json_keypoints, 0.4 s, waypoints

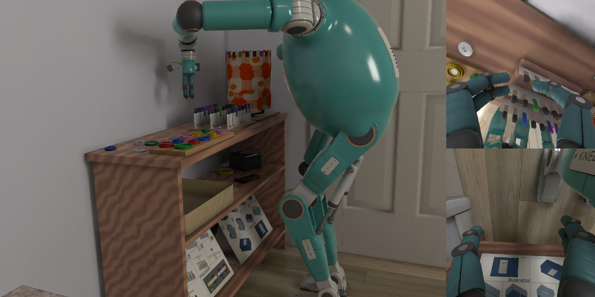R 108 -232 265, 0 1 -100, -3 100 1, 126, tips 0 -75 146, 12 74 147, -12 74 147. L 500 115 848, 0 0 -100, 31 -95 0, 33, tips 0 26 130, 12 -24 131, -12 -24 131. Base. Camera -181 1651 995, 33 -92 -20, -94 -33 -3
{"right": {"points": [108.0, -233.2, 385.4, 109.8, -305.4, 264.9, 105.6, -159.3, 265.9], "thumb": [0.0, -74.9, 145.6], "index": [11.5, 73.7, 146.7], "middle": [-11.5, 73.7, 146.7]}, "left": {"points": [499.8, 115.0, 968.3, 508.5, 90.0, 848.3, 492.2, 140.2, 848.3], "thumb": [0.0, 25.7, 130.1], "index": [11.5, -24.3, 130.8], "middle": [-11.5, -24.0, 131.0]}, "base": [0.0, 0.0, 0.000]}

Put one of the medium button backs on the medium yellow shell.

{"right": {"points": [107.9, -233.4, 385.1, 109.7, -305.6, 264.6, 105.5, -159.6, 265.6], "index": [11.5, 73.6, 146.8], "middle": [-11.5, 73.6, 146.8]}, "left": {"points": [500.1, 114.9, 968.1, 508.6, 89.9, 848.1, 492.1, 140.2, 848.1], "thumb": [0.0, 25.6, 130.3], "middle": [-11.5, -24.1, 130.9]}, "base": [-2.3, -19.3, -0.138]}
